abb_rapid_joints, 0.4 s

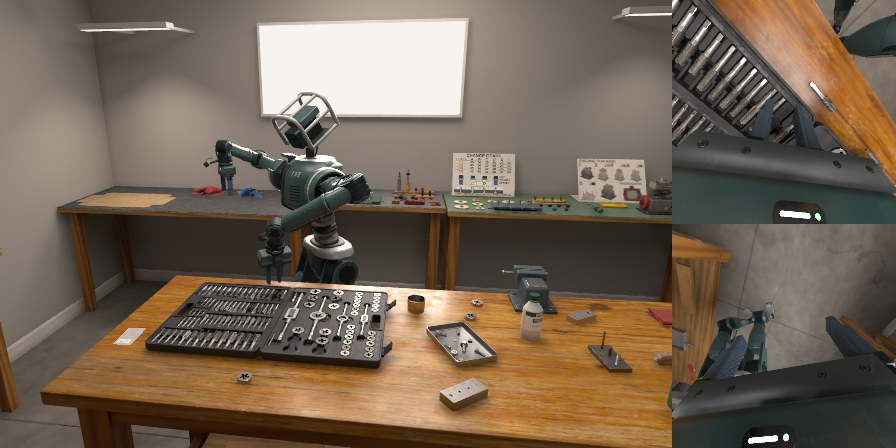R joints 136 88 -111 126 107 -109 41, 301 -368 241, 0 1 -100, 0 -100 -1, 110. L joints -24 107 2 119 -73 57 -67, 341 354 66, -1 -22 -98, -100 4 0, 28. Torso joints 454. Base. Camera 872 1869 756, -44 -85 -29, -89 46 -1
T_ROB_R: MoveAbsJ [136.3,88.2,-111.1,126.3,107.0,-109.0,40.8], vmax, fine, tool0;
T_ROB_R: g_MoveTo 110.0;
T_ROB_L: MoveAbsJ [-24.0,107.3,2.1,119.0,-73.2,57.0,-66.6], vmax, fine, tool0;
T_ROB_L: g_MoveTo 28.0;
Set_torso [453.7];
Set_base [0.0,0.0,0.0];

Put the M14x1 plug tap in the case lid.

T_ROB_R: MoveAbsJ [136.4,88.1,-111.0,126.3,107.1,-109.1,40.8], vmax, fine, tool0;
T_ROB_L: MoveAbsJ [-15.3,110.2,-7.8,127.0,-80.9,52.6,-40.4], vmax, fine, tool0;
Set_base [0.0,0.1,0.0];
